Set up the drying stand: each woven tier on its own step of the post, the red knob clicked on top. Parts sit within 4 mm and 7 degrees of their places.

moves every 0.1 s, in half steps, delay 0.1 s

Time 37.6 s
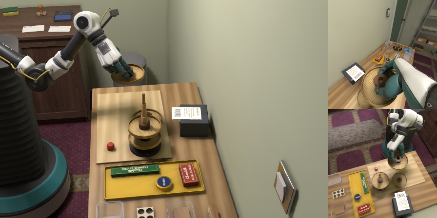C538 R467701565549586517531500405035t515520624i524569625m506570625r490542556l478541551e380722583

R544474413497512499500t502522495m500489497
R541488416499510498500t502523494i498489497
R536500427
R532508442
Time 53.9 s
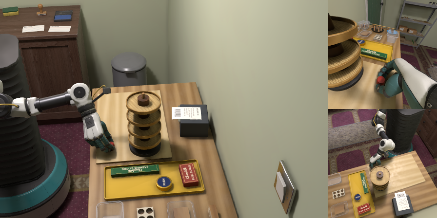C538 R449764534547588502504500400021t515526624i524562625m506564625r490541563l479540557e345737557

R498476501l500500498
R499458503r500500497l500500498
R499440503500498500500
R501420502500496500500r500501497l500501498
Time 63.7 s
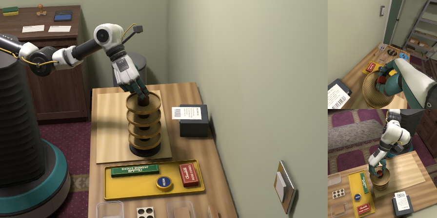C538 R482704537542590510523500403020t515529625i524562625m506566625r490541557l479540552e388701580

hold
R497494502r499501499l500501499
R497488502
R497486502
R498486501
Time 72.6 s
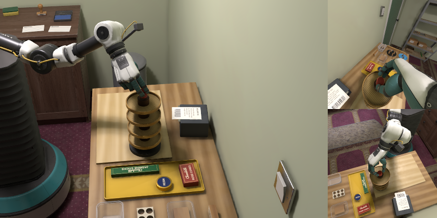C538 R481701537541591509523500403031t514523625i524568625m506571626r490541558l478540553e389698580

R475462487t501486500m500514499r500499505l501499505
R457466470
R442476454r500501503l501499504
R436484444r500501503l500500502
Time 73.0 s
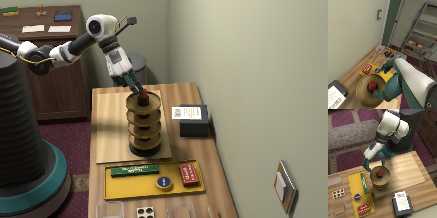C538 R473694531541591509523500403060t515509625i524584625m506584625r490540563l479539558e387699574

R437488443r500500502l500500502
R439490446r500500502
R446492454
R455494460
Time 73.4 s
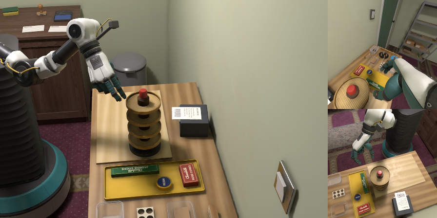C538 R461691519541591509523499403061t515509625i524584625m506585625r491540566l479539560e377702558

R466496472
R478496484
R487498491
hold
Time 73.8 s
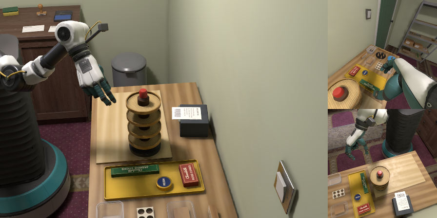C538 R456691515541591509523500403061t515509625i524584625m506585625r491540566l479539560e372701552

hold
hold
hold
hold
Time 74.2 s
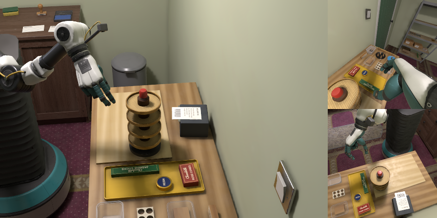C538 R455691514541591509523500403061t515509625i524584625m506585625r491540566l479539560e371701551

hold
hold
hold
hold
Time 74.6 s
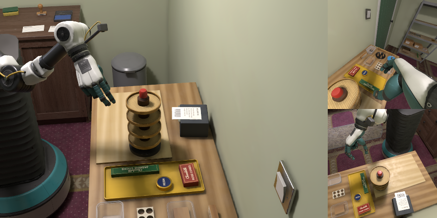C538 R455691514540591509523500403061t515509625i524584625m506585625r491540566l479539560e371701551

done
